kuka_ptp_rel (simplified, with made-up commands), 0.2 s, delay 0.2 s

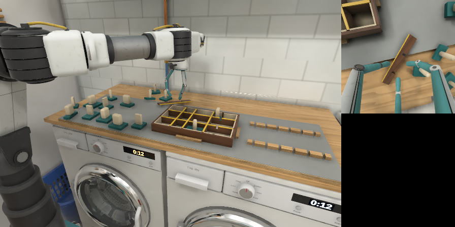R joints 93 40 -94 50 -82 88 142, 686 -302 48, -4 9 -99, 67 74 4, 55, tips 0 -34 200, 29 17 200, -29 17 200. Torso joints 339. Base. Camera -274 -678 427, 83 36 -43, 39 -92 -2

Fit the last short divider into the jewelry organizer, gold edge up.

PTP_REL {A1 -0.38, A2 -0.21, A3 -0.02, A4 -0.43, A5 -0.03, A6 -0.34, A7 -0.25}
GRIP(55.0)
